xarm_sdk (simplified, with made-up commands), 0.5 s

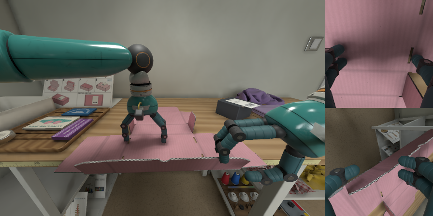R 347 -136 66, 11 61 -79, 14 77 62, 57, tips 0 -38 136, 12 36 137, -12 37 137. L 499 58 18, 1 0 -100, -1 100 0, 106, tips 0 62 146, 12 -62 146, -12 -60 146. Base. Head 0 22. Camera 199 0 243, 93 0 -37, 0 -100 0
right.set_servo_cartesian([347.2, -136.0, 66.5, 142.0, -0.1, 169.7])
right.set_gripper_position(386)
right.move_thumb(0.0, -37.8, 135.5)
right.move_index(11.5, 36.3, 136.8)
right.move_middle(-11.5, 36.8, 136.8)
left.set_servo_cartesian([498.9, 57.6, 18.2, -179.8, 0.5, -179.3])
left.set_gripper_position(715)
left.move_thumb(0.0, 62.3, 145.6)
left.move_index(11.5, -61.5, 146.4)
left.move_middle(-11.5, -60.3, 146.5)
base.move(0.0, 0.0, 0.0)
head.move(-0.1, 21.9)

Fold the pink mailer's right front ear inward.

right.set_servo_cartesian([390.5, -136.6, 67.2, 141.7, 0.3, 185.6])
right.set_gripper_position(385)
right.move_thumb(0.0, -37.9, 135.5)
right.move_index(11.5, 36.5, 136.7)
right.move_middle(-11.5, 36.8, 136.9)
left.set_servo_cartesian([497.6, 58.3, 6.0, -180.0, 0.1, -179.9])
left.set_gripper_position(616)
left.move_thumb(0.0, 53.3, 147.6)
left.move_index(11.5, -56.5, 147.4)
left.move_middle(-11.5, -59.7, 146.5)
head.move(0.0, 21.9)
